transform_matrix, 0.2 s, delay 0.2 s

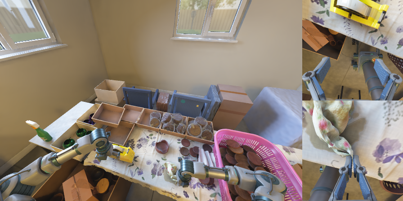R 355 -202 748, -3 1 -100, 1 -100 -1, 2. L 449 225 922, 0 0 -100, 0 -100 0, 96. Base. Head -3 37. Camera 139 -4 1591, 79 -4 -61, -5 -100 0
right matrix: 1.000 0.009 -0.029 0.355 0.009 -1.000 0.009 -0.202 -0.029 -0.009 -1.000 0.748; gripper: 0.002
left matrix: 1.000 0.000 -0.002 0.449 0.000 -1.000 -0.001 0.225 -0.002 0.001 -1.000 0.922; gripper: 0.096
base: 0.000 0.000 0.000
head: -0.051 0.653

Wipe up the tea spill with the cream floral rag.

right matrix: 0.999 0.009 -0.034 0.329 0.009 -1.000 0.005 -0.243 -0.034 -0.005 -0.999 0.748; gripper: 0.005
left matrix: 1.000 0.000 -0.001 0.449 0.000 -1.000 0.001 0.225 -0.001 -0.001 -1.000 0.922
